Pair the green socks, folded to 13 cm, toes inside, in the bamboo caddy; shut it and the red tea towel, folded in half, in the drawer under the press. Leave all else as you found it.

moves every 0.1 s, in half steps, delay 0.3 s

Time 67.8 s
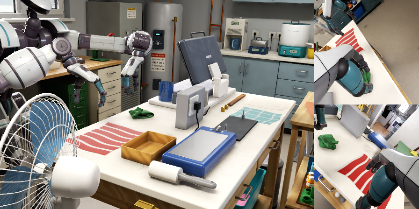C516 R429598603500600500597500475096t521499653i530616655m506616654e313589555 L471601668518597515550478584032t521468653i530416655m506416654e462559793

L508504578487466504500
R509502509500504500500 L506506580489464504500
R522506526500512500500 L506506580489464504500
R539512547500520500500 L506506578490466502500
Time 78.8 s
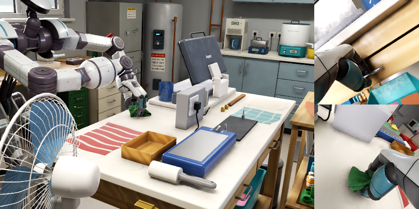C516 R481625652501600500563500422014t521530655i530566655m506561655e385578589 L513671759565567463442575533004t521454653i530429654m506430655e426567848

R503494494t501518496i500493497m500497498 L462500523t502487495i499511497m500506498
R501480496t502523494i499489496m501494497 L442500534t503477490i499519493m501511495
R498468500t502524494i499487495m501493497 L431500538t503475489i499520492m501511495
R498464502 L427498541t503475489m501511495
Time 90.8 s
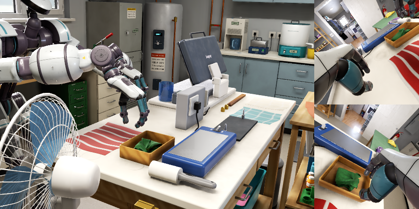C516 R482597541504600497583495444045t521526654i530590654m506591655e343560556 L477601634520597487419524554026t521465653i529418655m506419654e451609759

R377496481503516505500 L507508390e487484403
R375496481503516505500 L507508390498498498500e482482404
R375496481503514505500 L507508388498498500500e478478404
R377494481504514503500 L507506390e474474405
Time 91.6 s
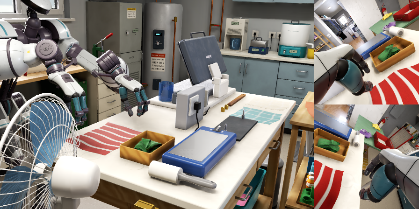C516 R427594533502600498568497427045t521526654i530590654m506591655e296557547 L480603584520597489417523552026t521465653i529418655m506419654e446600715

R407496486504512503500 L508504408496498497500e490414436
R431498491504508503500 L506502432e489430450
R460500496502504502500 L506502458e492456471
R484500498 L507502483
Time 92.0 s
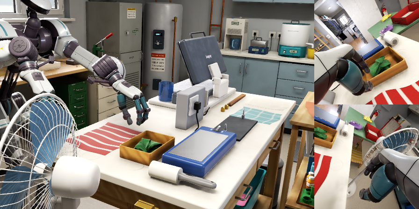C516 R403593529501600499560499420045t521526654i530590654m506591655e273553549 L481604561521597489416524550026t521465653i529418655m506419654e440588695

hold
hold
hold
L500514490500498500500e497490491
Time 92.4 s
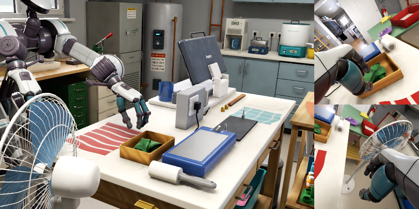C516 R395593528500600500558500419045t521526654i530590654m506591655e264551551 L481605553521597489416524549026t521465653i529418655m506419654e438577687

L499528478e493478483
L499536478e494478485
L500536486e497482491
L501536494e502486498
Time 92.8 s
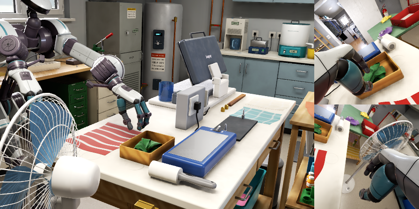C516 R395593528500600500558500419045t521526654i530590654m506591655e264551551 L482607552521597489416524548026t521465653i529418655m506419654e438576687

L500534498e504486501
L500536500e504490503
L500532498e504486501
L500532500e502496500
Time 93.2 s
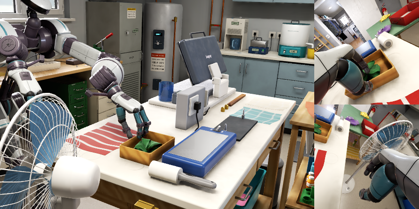C516 R395593528500600500558500419045t521526654i530590654m506591655e264551551 L482614549522597489416524548026t521465653i529418655m506419654e437572685

L500530500e498508502
L500520502e498508502
hold
hold
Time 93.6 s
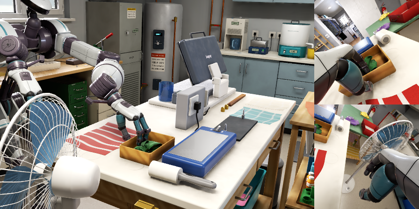C516 R395593528500600500558500419045t521526654i530590654m506591655e264551551 L482622549522597489416524548026t521465653i529418655m506419654e438570685

Li501501500
hold
Lt500498500i500503500m500501500
Lt500495500i500506500m500505500
Lt500495500i500506500
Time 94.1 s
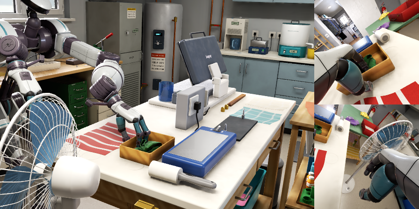C516 R395593528500600500558500419045t521526654i530590654m506591655e264551551 L482623549522597489416524548026t521465653i530418655m506419654e438571685

Lt500495500i500507500m500505500
Lt500498500i500507499m500505500
Lt500501500i500508499m500505500
Li500507499m500505500
Li500505500m500505500
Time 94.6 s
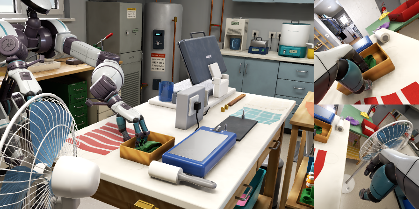C516 R395593528500600500558500419045t521526654i530590654m506591655e264551551 L482623549522597489416524548017t521461654i530424655m506424654e438571685

Li500505500m500505500
Lt500499500i500505500m500505500
Li500506500m500505500
Li500505499m500505500
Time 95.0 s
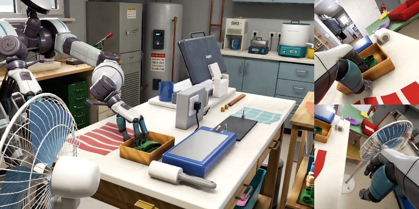C516 R395593528500600500558500419045t521526654i530590654m506591655e264551551 L482623549521597489416524548011t521462654i530432655m506429654e438571685

Lm500505500
Lt501489498i499506498m500502499
Lt502477493i499512495m500505497
Lt504466488i498518491m501507495
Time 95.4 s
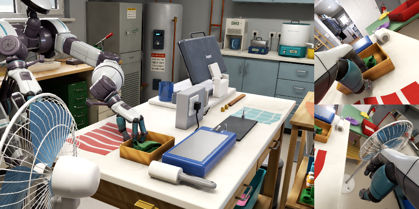C516 R395593528500600500558500419045t521526654i530590654m506591655e264551551 L482623549521597489416524548005t521462654i530437655m506436655e438571685

Lt504467488i499519491m501509495
L500498500498500500500
hold
hold
